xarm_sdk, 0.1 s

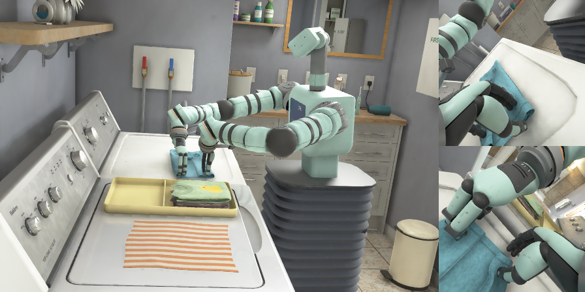R 537 116 6, -1 0 -100, 0 100 0, 31, tips 12 18 104, 18 61 105, 3 61 105. L 446 116 7, 0 0 -100, 0 100 0, 30, tips 13 -18 104, 18 -61 105, 3 -61 106. Base. Camera 676 1701 529, -16 -95 -26, -99 14 8
right.set_servo_cartesian([537.4, 115.8, 6.0, 179.9, -0.3, 179.8])
right.set_gripper_position(324)
right.move_thumb(12.3, 17.5, 104.2)
right.move_index(17.9, 61.0, 105.1)
right.move_middle(3.5, 60.7, 105.3)
left.set_servo_cartesian([446.1, 116.5, 6.5, -179.9, 0.3, -179.9])
left.set_gripper_position(321)
left.move_thumb(12.7, -17.7, 104.5)
left.move_index(17.6, -60.6, 105.0)
left.move_middle(3.5, -60.9, 105.5)
base.move(0.0, 0.0, 0.0)

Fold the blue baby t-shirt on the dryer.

right.set_servo_cartesian([537.6, 116.0, -0.1, 179.9, -0.3, 179.8])
right.set_gripper_position(323)
right.move_thumb(12.2, 17.6, 104.2)
right.move_middle(3.3, 61.3, 105.0)
left.set_servo_cartesian([446.2, 116.6, 0.5, -179.9, 0.3, -179.9])
left.move_thumb(12.7, -17.7, 104.3)
left.move_index(17.6, -61.0, 104.9)
left.move_middle(2.9, -60.4, 105.3)
base.move(0.0, -0.2, 0.0)
